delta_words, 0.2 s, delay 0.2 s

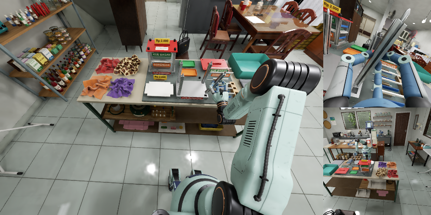R 368 512 534, 0 -15 99, 99 12 2, 19, tips 0 -21 147, 13 11 144, -12 10 144. Base. Camera 1507, 0 84 55, 100 0 0

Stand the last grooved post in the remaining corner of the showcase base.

R left 2 down 16 near 10 tipaway 2 close 15t500510496i497495498m503494498 B500500500
